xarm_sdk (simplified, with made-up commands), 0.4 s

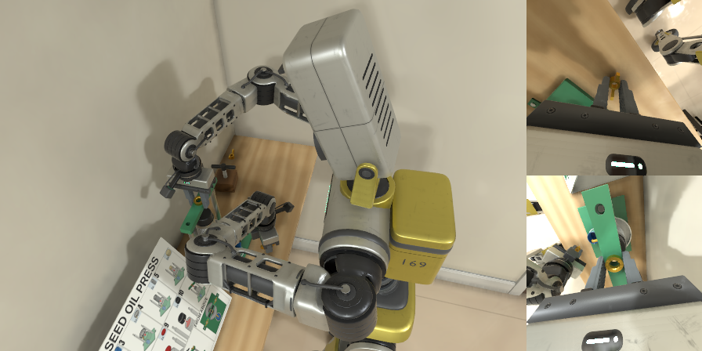R 462 -68 242, 0 0 -100, 100 -4 0, 30. L 292 -99 26, -1 0 -100, -54 84 0, 18. Base. Camera 79 511 1049, 21 -64 -74, -97 -24 -7
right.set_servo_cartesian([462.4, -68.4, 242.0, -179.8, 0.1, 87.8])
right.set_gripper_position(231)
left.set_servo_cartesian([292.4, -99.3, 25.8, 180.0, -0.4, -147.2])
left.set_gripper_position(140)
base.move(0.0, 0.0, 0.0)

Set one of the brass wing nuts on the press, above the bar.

right.set_servo_cartesian([462.2, -68.4, 244.0, -179.9, 0.1, 87.8])
right.set_gripper_position(0)
left.set_servo_cartesian([292.4, -99.2, 45.5, 180.0, -0.3, -147.2])
left.set_gripper_position(0)
base.move(-0.2, 0.0, 0.0)
